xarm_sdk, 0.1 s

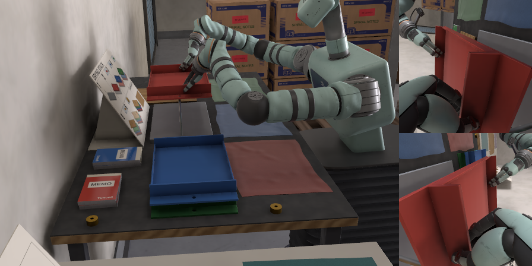R 592 -389 1002, 60 -1 -80, 2 100 0, 0, tips 12 32 104, 17 45 105, 3 45 105. L 592 -95 1002, 60 -2 -80, 2 100 -1, 0, tips 13 -33 104, 17 -45 105, 6 -45 105. Base. Camera 621 1337 1444, -5 -92 -39, -100 6 -3
right.set_servo_cartesian([592.0, -389.1, 1002.3, -179.9, 37.0, 179.1])
right.set_gripper_position(0)
right.move_thumb(12.4, 32.4, 104.1)
right.move_index(17.2, 44.6, 104.8)
right.move_middle(3.1, 45.2, 104.8)
left.set_servo_cartesian([591.9, -94.6, 1002.2, -179.4, 37.2, 179.2])
left.set_gripper_position(0)
left.move_thumb(13.0, -32.7, 103.7)
left.move_index(17.0, -44.9, 104.7)
left.move_middle(5.5, -45.5, 105.3)
base.move(0.0, 0.0, 0.0)

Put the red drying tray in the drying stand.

right.set_servo_cartesian([591.6, -389.5, 999.4, -179.9, 37.1, 179.1])
right.move_thumb(14.7, 63.3, 87.2)
right.move_index(16.3, 25.6, 94.8)
right.move_middle(4.4, 32.1, 96.7)
left.set_servo_cartesian([591.6, -94.2, 999.6, -179.5, 37.3, 179.2])
left.set_gripper_position(5)
left.move_thumb(15.7, -61.7, 87.7)
left.move_index(16.5, -25.6, 94.6)
left.move_middle(4.5, -35.3, 100.0)
